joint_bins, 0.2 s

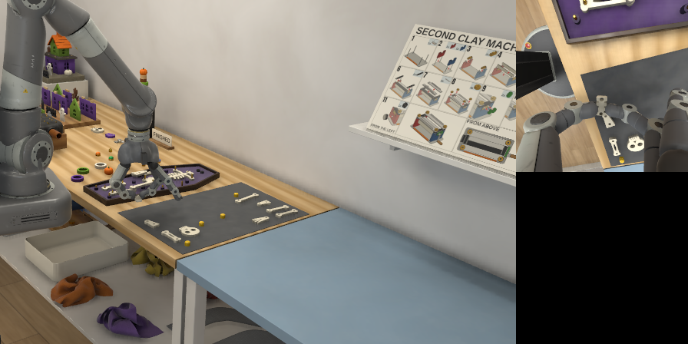R joints -34 -2 -35 143 -13 45 -7, 368 -9 59, 0 0 -100, 100 -9 0, 10, tips 0 -19 158, 30 117 164, 0 15 160, -30 111 168. Torso joints 646. Base. Camera -276 -1666 786, 50 80 -34, 86 -51 7

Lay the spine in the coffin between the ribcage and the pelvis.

128 128 128 127 128 129 128 0 128 128 128 128 128 128 128 128 128 128 128 128 128 128 128 128
